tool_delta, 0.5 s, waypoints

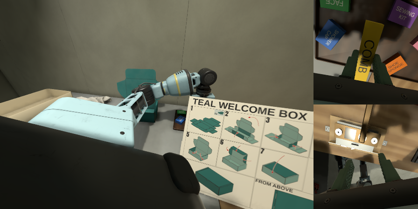R 231 164 -257, 0 100 1, 22 1 -98, 50. L 230 337 484, 0 100 -1, 98 0 -18, 29. Base. Head 77 30. Camera 1213, 0 50 87, 100 0 0

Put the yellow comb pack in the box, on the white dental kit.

R500500500 L504452477501500460494 B500500500 E499500
